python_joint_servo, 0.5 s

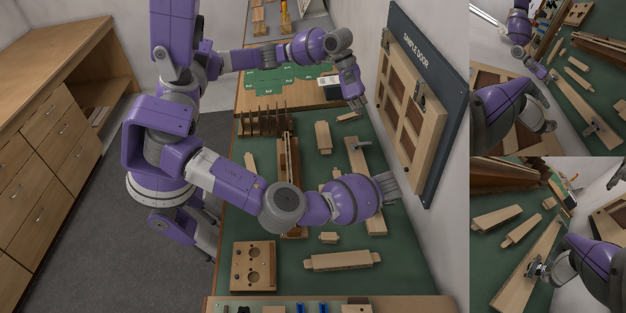R joints 85 27 -79 56 105 -52 -86, 601 -100 59, 26 0 -96, -5 100 -2, 3, tips 16 34 124, 15 60 126, 7 45 63, -11 42 56. L joints 86 39 -51 91 78 -80 -59, 572 148 258, 38 18 -91, 2 98 20, 16, tips 15 -25 124, 15 -69 125, 7 -44 74, -10 -40 66. Torso joints 470. Base. Camera 352 -750 908, -18 72 -67, 98 8 -19
right.servo_j([1.475, 0.478, -1.371, 0.975, 1.837, -0.900, -1.494])
right.gripper.move(0.003)
right.move_thumb(0.016, 0.034, 0.124)
right.move_index(0.015, 0.060, 0.126)
right.move_middle(0.007, 0.045, 0.063)
right.move_ring(-0.011, 0.042, 0.056)
left.servo_j([1.507, 0.683, -0.893, 1.580, 1.367, -1.405, -1.027])
left.gripper.move(0.016)
left.move_thumb(0.015, -0.025, 0.124)
left.move_index(0.015, -0.069, 0.125)
left.move_middle(0.007, -0.044, 0.074)
left.move_ring(-0.010, -0.040, 0.066)
torso.move(0.470)
base.move(0.000, 0.000, 0.000)

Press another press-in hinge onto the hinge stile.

right.servo_j([1.453, 0.455, -1.360, 0.930, 1.839, -0.895, -1.531])
right.gripper.move(0.000)
right.move_thumb(0.019, 0.065, 0.109)
right.move_index(0.022, 0.028, 0.110)
right.move_middle(0.006, 0.045, 0.063)
right.move_ring(-0.010, 0.042, 0.056)
left.move_index(0.015, -0.069, 0.126)
base.move(0.000, 0.000, -0.001)
